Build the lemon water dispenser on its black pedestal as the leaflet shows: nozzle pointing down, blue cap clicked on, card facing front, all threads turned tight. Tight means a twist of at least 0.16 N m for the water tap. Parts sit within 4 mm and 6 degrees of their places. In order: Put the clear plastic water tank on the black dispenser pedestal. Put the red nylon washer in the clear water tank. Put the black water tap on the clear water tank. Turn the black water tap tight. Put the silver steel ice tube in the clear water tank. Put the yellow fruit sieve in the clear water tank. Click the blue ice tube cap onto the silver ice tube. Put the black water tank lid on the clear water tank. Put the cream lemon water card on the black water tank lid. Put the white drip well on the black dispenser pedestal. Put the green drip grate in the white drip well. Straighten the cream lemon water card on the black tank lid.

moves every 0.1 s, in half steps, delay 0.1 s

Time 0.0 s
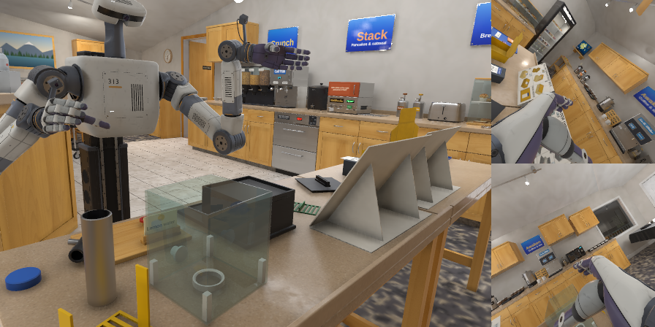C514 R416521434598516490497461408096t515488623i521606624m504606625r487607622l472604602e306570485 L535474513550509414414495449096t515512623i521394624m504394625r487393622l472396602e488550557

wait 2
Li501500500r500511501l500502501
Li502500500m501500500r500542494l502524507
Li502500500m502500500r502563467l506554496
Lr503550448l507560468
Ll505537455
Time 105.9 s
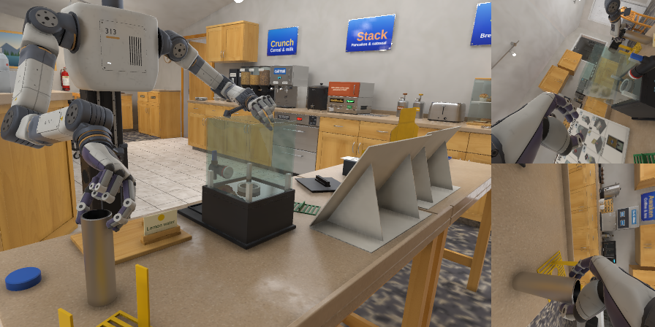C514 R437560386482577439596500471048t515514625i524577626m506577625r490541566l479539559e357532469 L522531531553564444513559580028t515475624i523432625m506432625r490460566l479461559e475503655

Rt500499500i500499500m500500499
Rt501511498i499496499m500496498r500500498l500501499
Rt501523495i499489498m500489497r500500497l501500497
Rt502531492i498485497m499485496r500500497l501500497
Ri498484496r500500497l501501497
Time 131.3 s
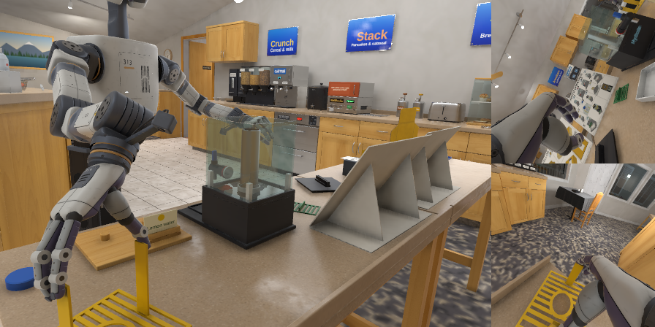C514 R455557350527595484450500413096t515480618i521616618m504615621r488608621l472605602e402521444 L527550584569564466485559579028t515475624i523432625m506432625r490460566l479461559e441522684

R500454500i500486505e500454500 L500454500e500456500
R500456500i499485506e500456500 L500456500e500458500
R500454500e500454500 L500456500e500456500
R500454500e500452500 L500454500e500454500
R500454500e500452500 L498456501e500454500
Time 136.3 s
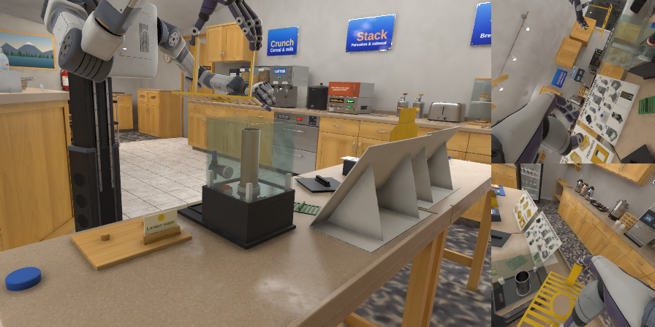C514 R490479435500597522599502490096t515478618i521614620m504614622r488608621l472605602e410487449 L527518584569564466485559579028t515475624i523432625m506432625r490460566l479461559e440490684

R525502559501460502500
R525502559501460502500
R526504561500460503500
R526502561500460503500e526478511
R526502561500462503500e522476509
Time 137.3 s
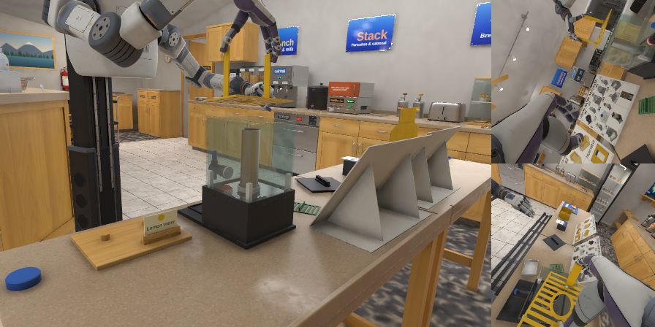C514 R502481466482597515582506557096t515478618i521615620m504614622r488608621l472605602e426476457 L527518584569564466485559579028t515475624i523432625m506432625r490460566l479461559e440490684

R520520545500470500500
R510532530500482500500
R504538512500492500500
R500528500500498500500
hold
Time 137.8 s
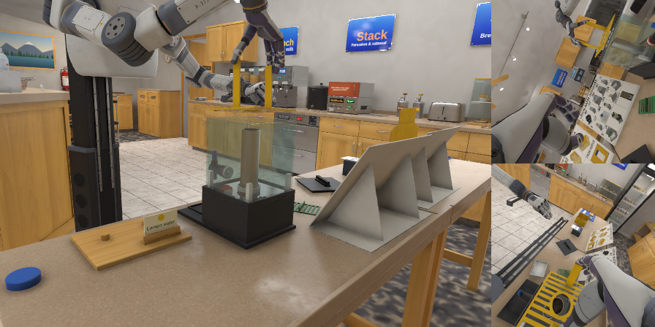C514 R505489472480597512572506569096t515478618i521614620m504614622r488608621l472605602e429477461 L527518584569564466485559579028t515475624i523432625m506432625r490460566l479461559e440490684

hold
hold
hold
hold
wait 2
R500504497505500504500
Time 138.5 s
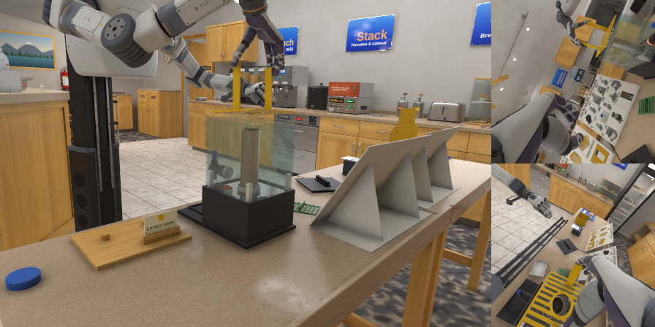C514 R505489472480597512572506569096t515478618i521614620m504614622r488608621l472605602e429477461 L527518584569564466485559579028t515475624i523432625m506432625r490460566l479461559e440490684

R502506493508500507500e503486498
R502510493506500505500
R502510496e497494492
R500512503e495502494
R499508506
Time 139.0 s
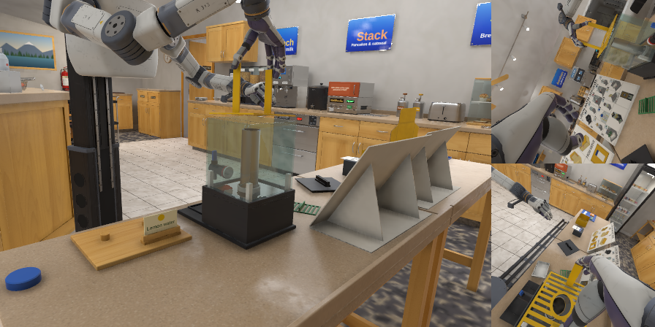C514 R505491471477596516572506569096t515478618i521614620m504614622r488608621l472605602e428475460 L527518584569564466485559579028t515475624i523432625m506432625r490460566l479461559e440490684

R499506508
R500506507
R501508504501500502500
R500510500503500500500
R500510497504500499500
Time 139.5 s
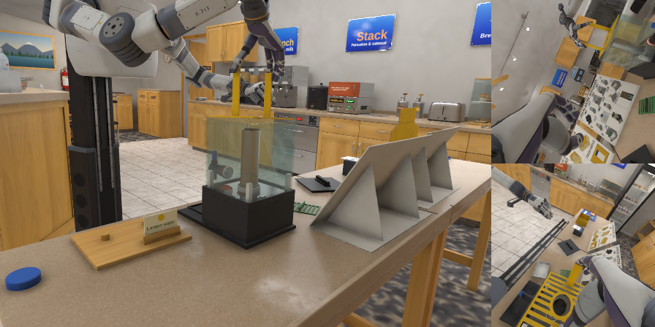C514 R505493472476596517572506569096t515478618i521614620m504614622r488608621l472605602e428477460 L527518584569564466485559579028t515475624i523432625m506432625r490460566l479461559e440490684

R501510494504500499500
R501510494506500501500
R501510494507500500500
R498510494507500500500
R498510494507498500500
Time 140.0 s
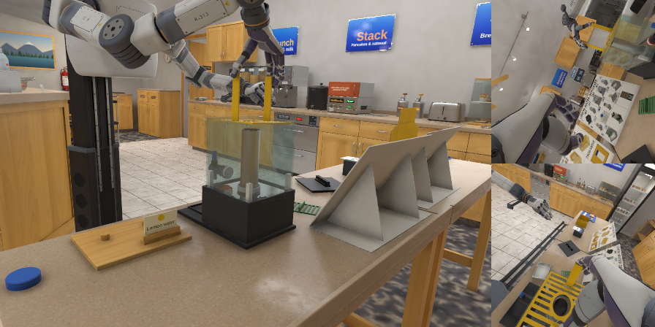C514 R505495471477595521572502569096t516478618i521614620m504613622r488608621l472605602e428478460 L527518584569564466485559579028t515475624i523432625m506432625r490460566l479461559e440490684

R500512493
R501512494504500499500
R500512497
R499512498t497508502m502494501
R500510500
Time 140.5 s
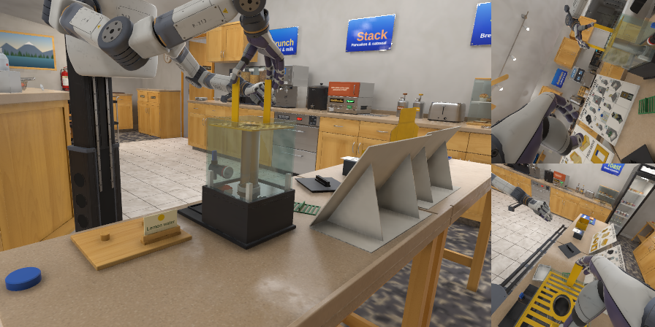C514 R505498470477594525572499569096t516478618i521614620m504613622r488608621l472605602e427479460 L527518584569564466485559579028t515475624i523432625m506432625r490460566l479461559e440490684

R500510500
R500512500
hold
hold
hold
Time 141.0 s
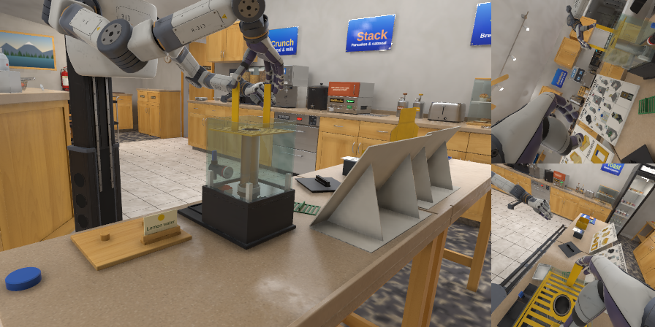C514 R505501470477594525572499569096t515478618i522614620m505613622r488608621l472605602e427480460 L527518584569564466485559579028t515475624i523432625m506432625r490460566l479461559e440490684

R500520500
R500542500
R500564500
R502574499
R500582500
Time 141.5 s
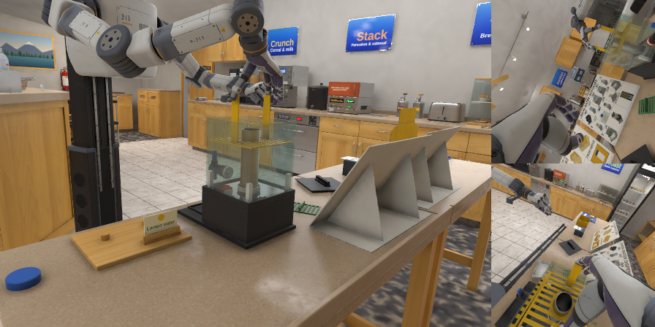C514 R505512470477594525572499569096t514478618i522614620m505613622r488608621l472605602e425485461 L527518584569564466485559579028t515475624i523432625m506432625r490460566l479461559e440490684

R501580502
R500568500
R500552500
R500534500
R501522502
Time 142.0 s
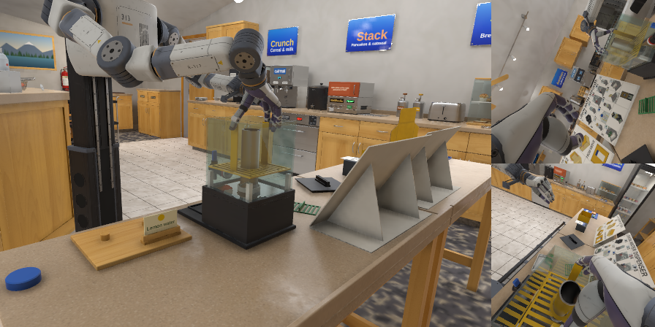C514 R505528470477594525572499569096t514478617i522614620m505613622r488608621l472605602e424489464 L527518584569564466485559579028t515475624i523432625m506432625r490460566l479461559e440490684

hold
R500504500
hold
R500502503
Rt500508503m500494502
R500500500500500500500
hold
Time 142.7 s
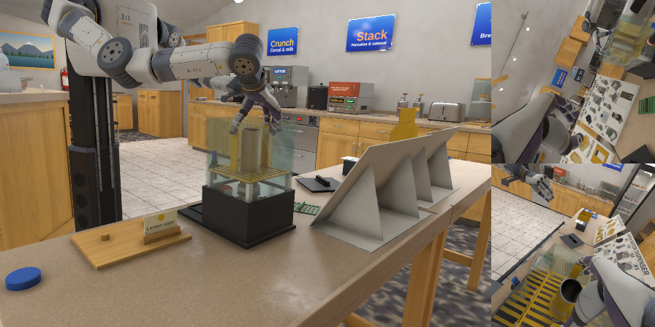C514 R505529469478594525572499569096t514478617i521614620m505613622r488608621l472605602e425489464 L526518584569564466485559579028t515475624i523432625m506432625r490460566l479461559e440490684

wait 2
Rt499506502i499491503m500497500
Rt500501500i500498500m500499500
Rt500498499i500501499m500502499r500502499l500502499
Rt500496498i500503498m500503498r500504498l500504497
Rt500496497i500503498m500504497r500505497
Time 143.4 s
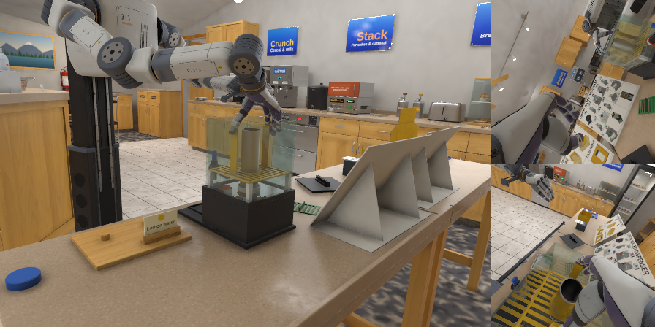C514 R505529469477594525572499569096t516476617i521616618m504615621r488609621l472606601e424490464 L527518584569564466485559579028t515475624i523432625m506432625r490460566l479461559e440490684

Rt501497498r500503498l500504497
Rt499499498l500502498
Rm500504498
Rm500505498l499502498
Rt500499500l499502499
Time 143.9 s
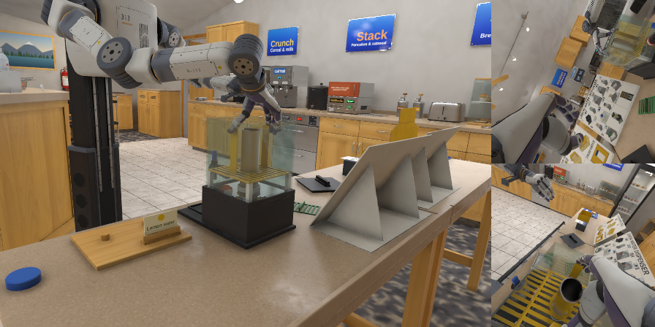C514 R505529469477594525572499569096t515475615i521619616m504616619r488613618l473606601e424490464 L526518584569564466485559579028t515475624i523432625m506432625r490460566l479461559e440490684

Rm500505498
Rl500503498
Rt500499500m501505498l500503498
R501498502m501506498
R501482502
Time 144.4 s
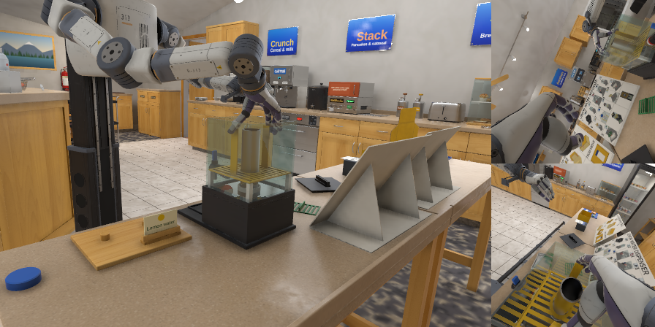C514 R505529469477594525572499569096t515474615i521619616m505617619r488613618l472610598e424490464 L526518584569564466485559579028t515475624i523432625m506432625r490460566l479461559e440490684

R501458504
R500430503500500500500t500499499m500506497
R494412499498500501500
R473408485493508500500t500501500m500502499r500506496l500505496
R448416469486518501500m499497501
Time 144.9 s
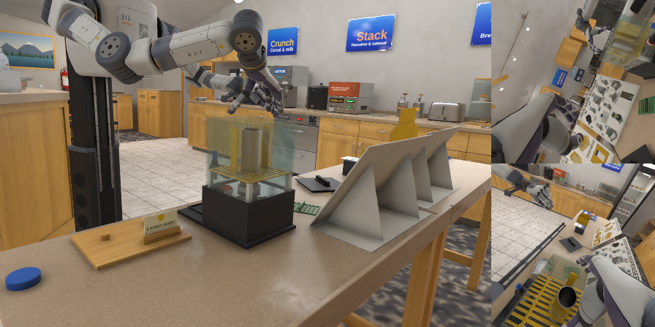C514 R503512469478595523574501568096t515474615i521619616m505623617r488614617l472611597e423487460 L527518584569564466485559579028t515475624i523432625m506432625r490460566l479461559e440490684

R428436455481526502500m499496501r500505497l500504496
R418456449478530501500
R416488449478532501500i500499500
R417514450477532503500
R420542451477530503500
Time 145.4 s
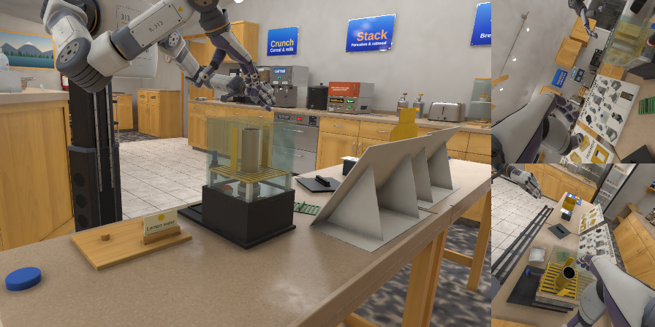C514 R484504456482598510589512545096t515475615i521618616m504619618r488619614l472613596e403494448 L526518584569564466485559579028t515475624i523432625m506432625r490460566l479461559e440490684

R424558453478528501500t500501500
R424568453478528501500
R425570454478528501500
R425570454478528501500
R425570454478526501500
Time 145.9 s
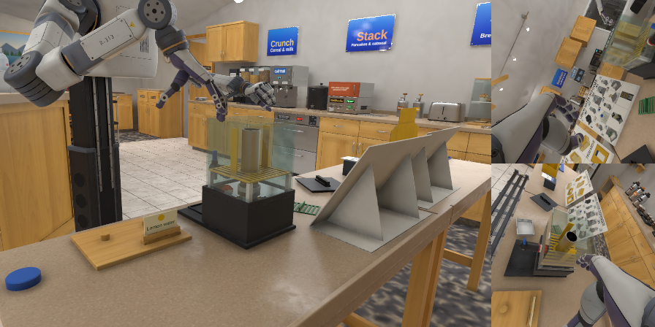C514 R464520443482598496597519518096t515476615i521618616m504619618r488619614l472613596e377502444 L526518584569564466485559579028t515475624i523432625m506432625r490460566l479461559e441490684

R426570453478526501500
R428570455478528501500
R428570455478528501500
R426570456478528501500
R426570453478528501500
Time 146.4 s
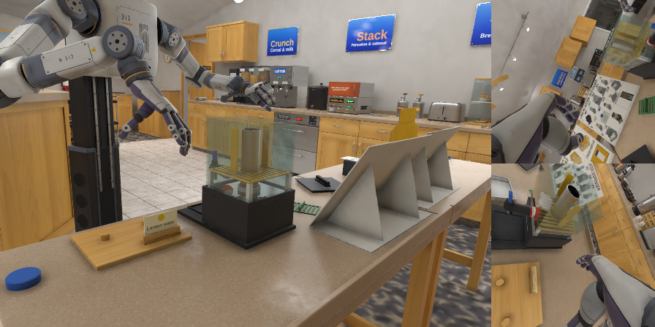C514 R445538431478596482597520490096t515476615i521618616m504619618r488619614l472613596e352503445 L527518584569564466485559579028t515475624i523432625m506432625r490460566l479461559e441490684

R426572453478528501500
R426572453478526501500
R426572456478528501500
R426570453477528500500
R428572455477528500500
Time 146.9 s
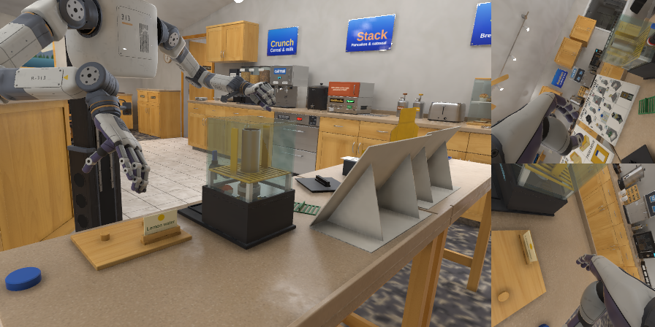C514 R428554420472592472592517466096t515476615i521618616m504619618r488619614l472613596e338503449 L527518584569564466485559579028t515475624i523432625m506432625r490460566l479461559e440490684

R426572453478528501500
R426572453478528501500
R428572455478528501500
R428572455478528501500
R432566457478526501500
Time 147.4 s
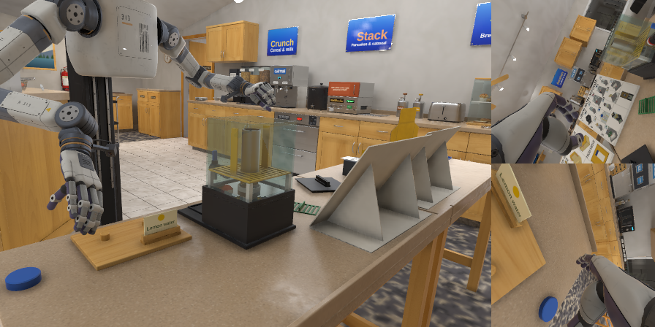C514 R407574407463585463579508439096t515476615i521618616m504619618r488619614l472613596e329509461 L527518584569564466485559579028t515475624i523432625m506432625r490460566l479461559e440490684

R437562460481524502500
R450550468484520502500
R462538474487514500500
R479522486492508499500
R491510494
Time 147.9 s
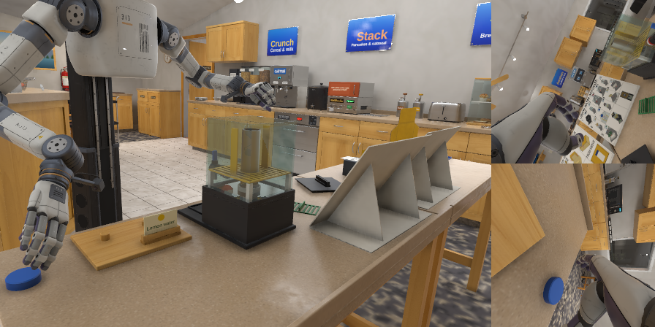C514 R395585399457580459569500427096t515476615i521618616m504619618r488619614l472613596e329515468 L527518584569564466485559579028t515475624i523432625m506432625r490460566l479461559e440490684

R498502501498500501500
hold
hold
Rt500500501m500499500
Rt501501502i498498502m500486502r500495502
Rt501505504i496493505m500456497r500466504l500487508
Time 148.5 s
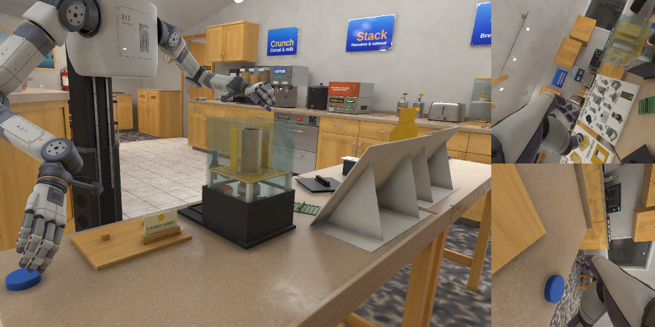C514 R395585399456580458569500427096t515476616i521618616m504618618r488619615l472614595e329515468 L527518584569564466485559579028t515475624i523432625m506432625r490460566l479461559e440490684

Rt500510506i495489507m501436477r501431483l504452509
Rt500511506i496490505m502444457r502433458l506431485
Rt500507504m502471463r502461451l505444456
Rt500503501m501491480r501491471l502476458
Rm501498494r501499489l501497478
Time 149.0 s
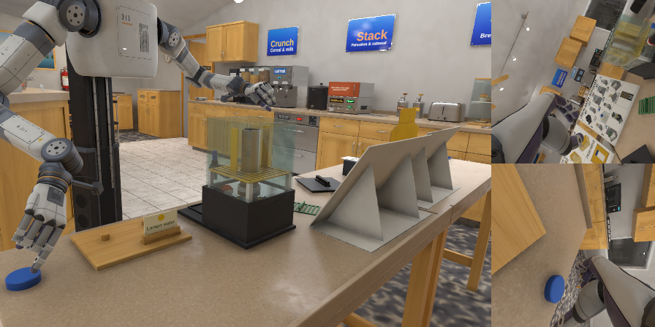C514 R395585399456580458569500427072t516488623i516606623m506544578r490540573l478538573e329515468 L527518584569564466485559579028t515475624i523432625m506432625r490460566l479461559e440490684

Rr500500496l501500496
Rm500500499l501500498
hold
Rl500501498
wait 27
R499514496t499510502i499489502
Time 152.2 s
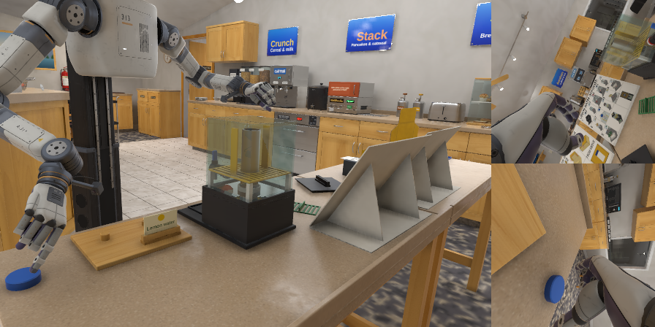C514 R395585399456580458569500427072t516488623i515606623m506543575r490540566l478539560e329515468 L527518584569564466485559579028t515475624i523432625m506432625r490460566l479461559e440490684

R497528492
R497538492t500509501i500491501
R497538492t500505500i500496500
R496534495t500499500i500499500
R495526496t500505501i500494501m500500499r500500499l500500499
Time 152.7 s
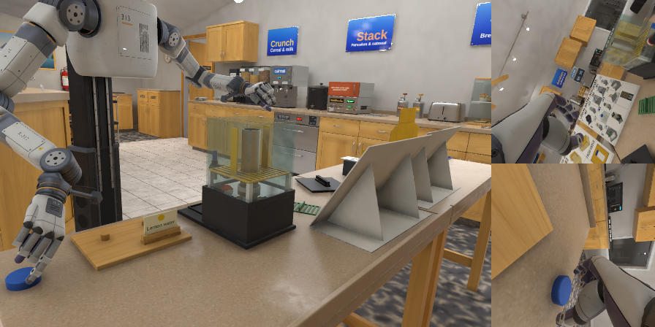C514 R394593397456579458569500427054t515499625i515593625m506543575r490540566l478539560e332518470 L527518584569564466485559579028t515475624i523432625m506432625r490460566l479461559e440490684

R499514498t500502500i501500500m500500499r501500500
Ri500501500m499500500
Rt500499499m500500501l501500500
Rr499500500
Rr499500500
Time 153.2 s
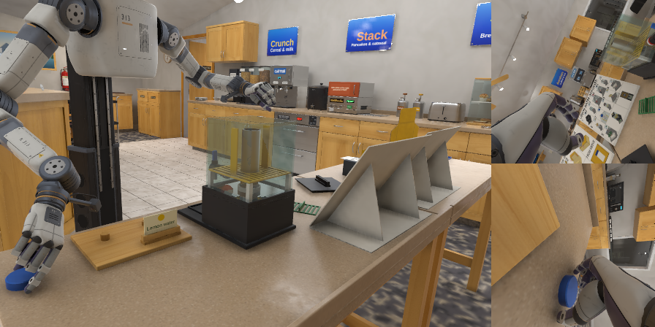C514 R394595397456580458569500427053t515501624i515593626m506543575r490540566l479539559e333519470 L527518584569564466485559579028t515475624i523432625m506432625r490460566l479461559e440490684

Rt500512500i500489500
Rt500513500
Rt500512500i500490500
Rt500511500i500489500
Rt500503500i500496500m500500499
Rt501514498i502484498m500500497r500500498l500500498
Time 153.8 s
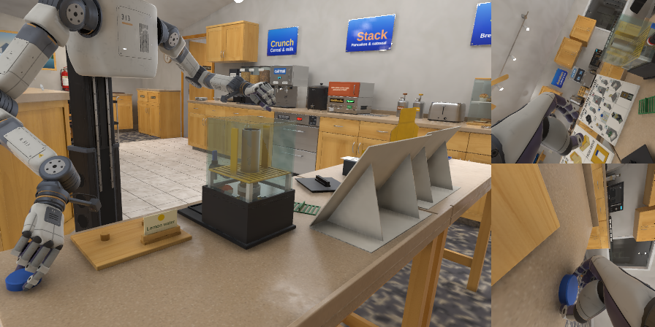C514 R394595397456580458569500427036t515512625i514582626m506544575r490540566l479539559e333519470 L527518584569564466485559579028t515475624i523432625m506432625r490460566l479461559e440490684

Rt502526495i503473495r500500497
Rt502531493i503470493m500500497r500500497l501500497
Rt502533492i503467492m500500497r500500497
Rm500500497r500500497l501501498
Rm500500497r500500497l500500498
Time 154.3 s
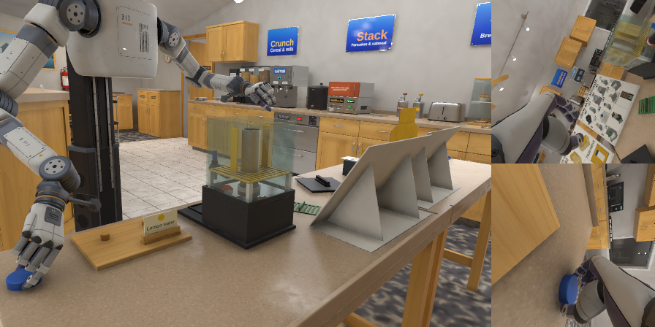C514 R394595397456580458569500427033t515514624i514581625m506544569r490540562l479539556e333519470 L527518584569564466485559579028t515475624i523432625m506432625r490460566l479461559e440490684

Rm500500497r500500497l500500498
hold
R500498500i505467492m500500497r500501497l500501498
R500484500
R501466502m500500497l500501498
R513450507500498500500
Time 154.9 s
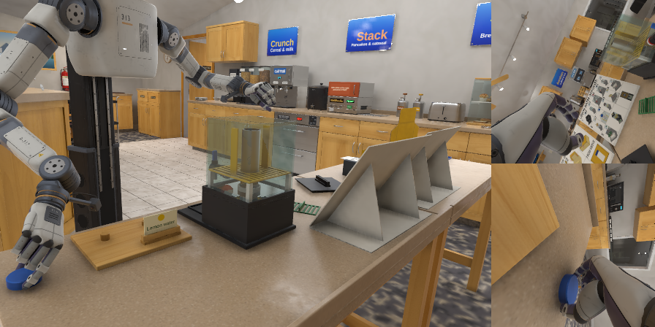C514 R394593397456580458569500428033t515514624i514581625m506544565r490541557l478540552e332518470 L527518584569564466485559579028t515475624i523432625m506432625r490460566l479461559e440490684

R527444519500496500500m500501498r500501499l500501499
R547438532500490500500
R564436544501488502500e503492485
R576432550501484502500t501532492r499502499
R577432552500484500500
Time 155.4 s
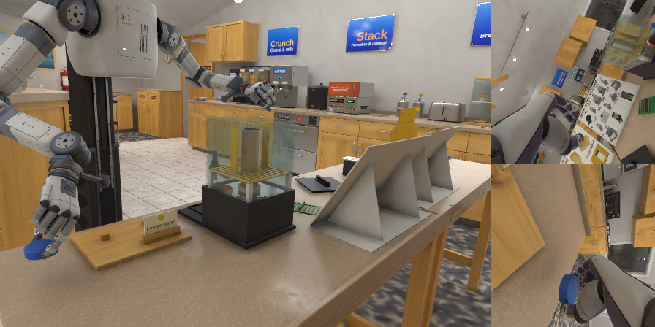C514 R405578404459580455574500433034t515514624i514581625m506545562r490542556l478542551e331515467 L526518584569564466485559579028t515475624i523432625m506432625r490460566l479461559e440490684

R577432552500484500500
R579432553500484500500
R577432552500484500500
R576432553500484500500
R576432550501484502500
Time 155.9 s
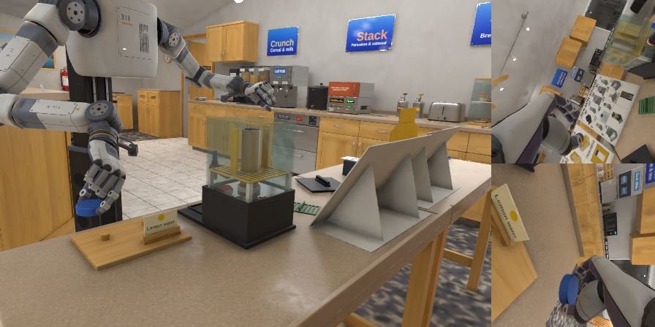C514 R423562416466579450582500443034t514514624i514581625m506545562r489543556l478542551e337517465 L526518584569564466485559579028t515475624i523432625m506432625r490460566l479461559e440490684

R577432552501484502500
R577432552500484500500
R577432552500484500500
R577432552500484500500e577506492
R577432552500484500500e582502492
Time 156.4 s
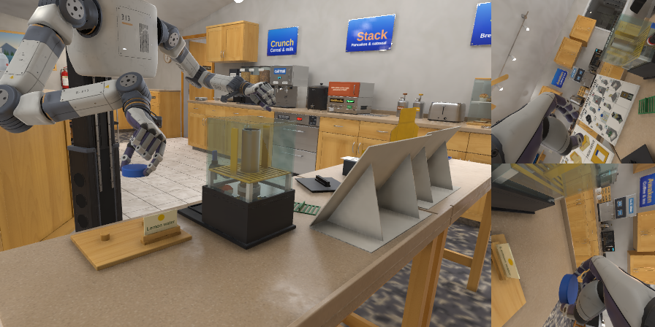C514 R445543430473579445590500456034t514514624i514581625m506545562r489543556l478542551e357521463 L527518584569564466485559579028t515475624i523432625m506432625r490460566l479461559e440490684

R576432553500484500500
R577432552502484499500
R577430552502484499500
R577432552500484500500
R576432553500484500500
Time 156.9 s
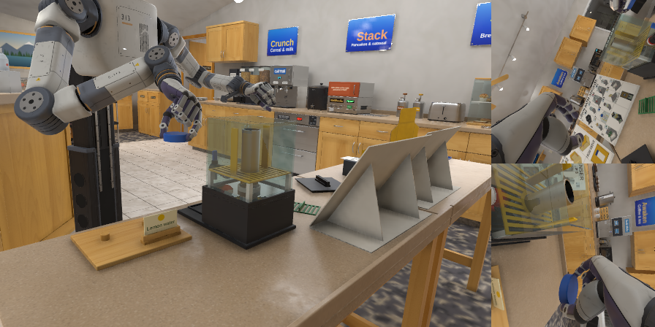C514 R463527442481579442595500468034t514514624i514581625m506545562r489543556l478542551e375521463 L527518584569564466485559579028t515475624i523432625m506432625r490460566l479461559e440490684

R577432552500484500500
R577434552500484500500
R580440555500484500500
R584452557500482500500t503532492
R589466560500480500500
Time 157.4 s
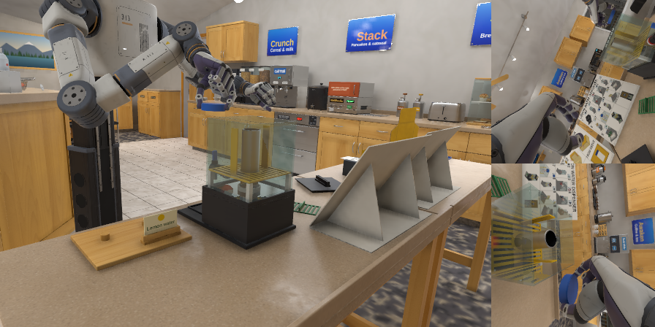C514 R485509457490579440599500483034t514514624i514581625m506545562r489543556l478542551e404514468 L527518584569564466485559579028t515475624i523432625m506432625r490460566l479461559e440490684

R589492560500480500500e562474525
R584518557502482499500e546472510
R560550539502488499500e518488504
R531570521500492497500
R510572507
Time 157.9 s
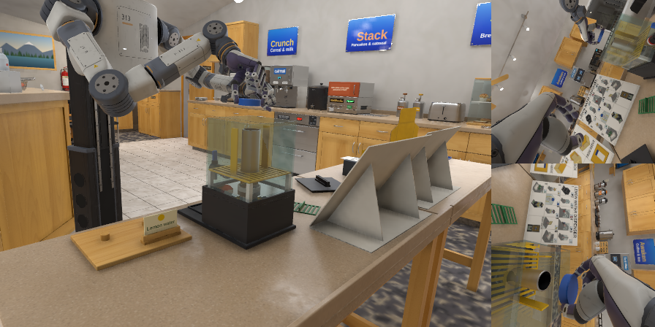C514 R505513470498579439600501497034t514514624i514581625m506545562r489543556l478542551e413510472 L527518584569564466485559579028t515475624i523432625m506432625r490460566l479461559e440490684

R500556500
R499532498500500500500
hold
hold
hold
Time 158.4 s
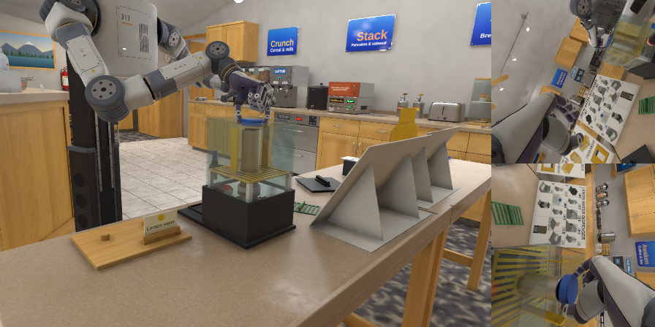C514 R506522471499579439600500499034t514514624i514581625m506545562r489543556l478542551e411512473 L527518584569564466485559579028t515475624i523432625m506432625r490460566l479461559e440490684

hold
hold
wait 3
R496502498
R495506496
R495508496
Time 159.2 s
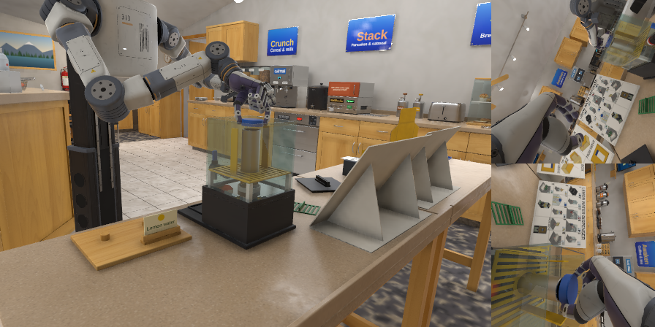C514 R505523470499579439600500499034t514514624i514581625m506545562r489543556l478542551e410513472 L527518584569564466485559579028t515475624i523432625m506432625r490460566l479461559e440490684

R499510498
R500510500
R500512500
R500512500
R500512500
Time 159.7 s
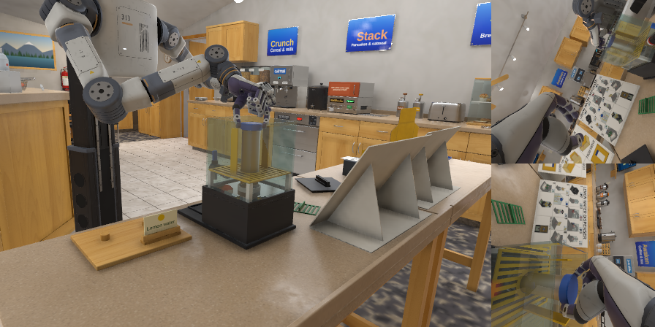C514 R505526470499579439600500499034t514514624i514581625m506545562r489543556l478542551e409513473 L527518584569564466485559579028t515475624i523432625m506432625r490460566l479461559e440490684

R500510500
R498510501
R498512501
R500512500t504532492
R500512500
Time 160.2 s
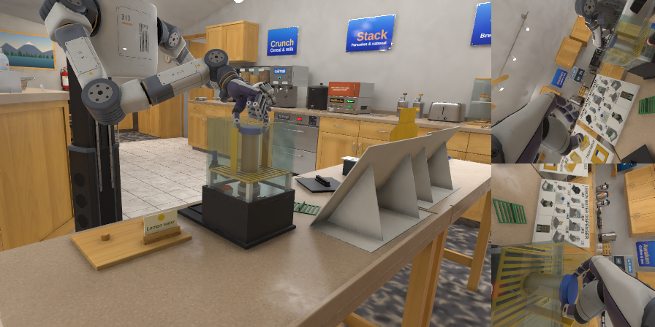C514 R505528470499579439600500499034t514514624i514581625m506545562r489543556l478542551e408514473 L526518584569564466485559579028t515475624i523432625m506432625r490460566l479461559e440490684

R500516500
R500520500
R499522498
hold
hold
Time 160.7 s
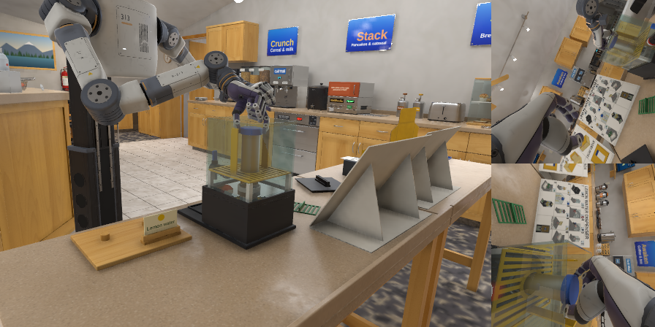C514 R505529470500579438600499499033t512514624i513581625m506545562r489543556l478542551e407515473 L526518584569564466485559579028t515475624i523432625m506432625r490460566l479461559e440490684

R503502498500500500500
hold
hold
hold
hold
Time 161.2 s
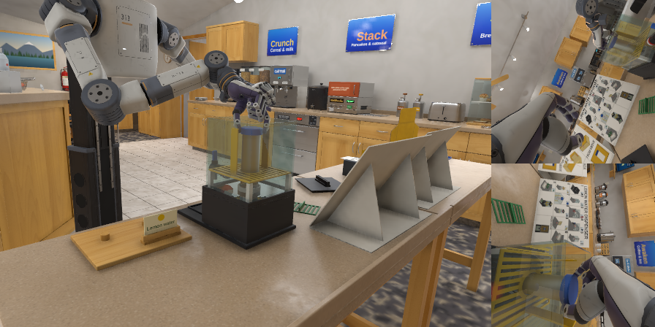C514 R505528470500579438600499499034t513514624i514580625m506545562r489543556l478542551e408515473 L526518584569564466485559579028t515475624i523432625m506432625r490460566l479461559e440490684

R502500499
hold
hold
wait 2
R500500500
hold
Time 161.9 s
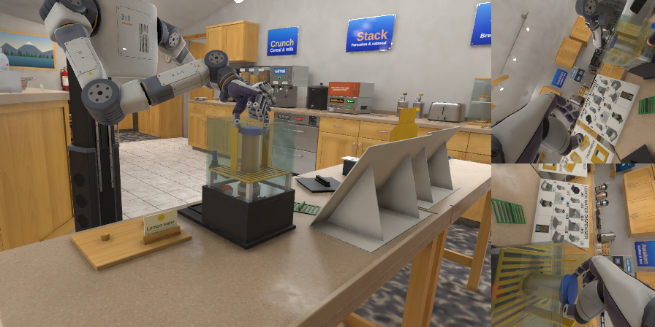C514 R505528470500579438600499499034t514514624i514580625m506545562r489543556l478542551e408514473 L526518584569564466485559579028t515475624i523432625m506432625r490460566l479461559e440490684

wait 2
Rt505531493i504469493
Rt502515498i501485498
Rt499500500i499500500
Rt499498500i499502500
Rt500496500i500504500
Rt501489500i501510500m500499503r500498502l500499502
Rm500499506r500499504l501498503
Rt501495500i501503500m500500507r501497504l501498505
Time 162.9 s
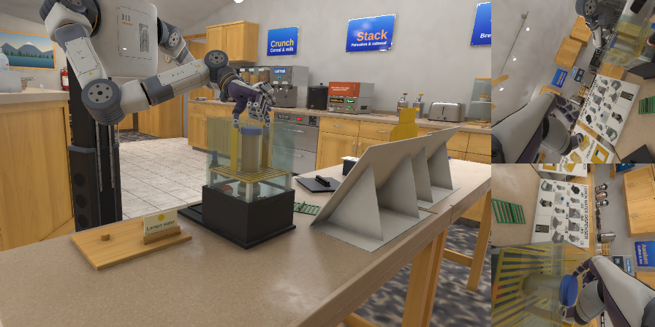C514 R505528470500579438600499499049t515503624i515591626m506544565r490541558l478540553e408514473 L527518584569564466485559579028t515475624i523432625m506432625r490460566l479461559e440490684

Rt500501500m500500506r500499505l500500504
Rm500500506r500500504l500500502
Rr500500504l500500502
Rr500500502
Rr500500502l501500502
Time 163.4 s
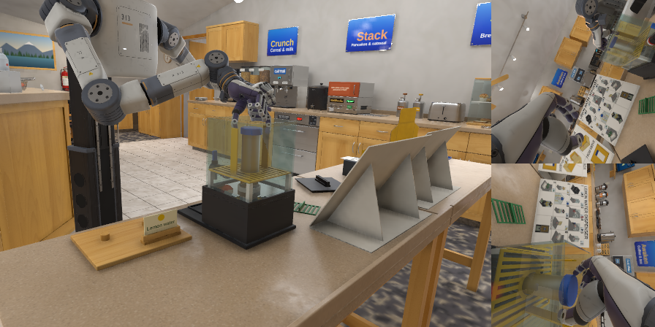C514 R505528470500579438600499499048t515504624i515590626m506544574r490540565l478540558e408514473 L527518584569564466485559579028t515475624i523432625m506432625r490460566l479461559e440490684

Rr500500502
R500498500 L503502500498498501500
R498486501501500502500l500499501 L512508499495494506500
R497470500 L522516499493490513500
R495442496 L533522497489486519500
R487424490504502495500 L542528498485480524500
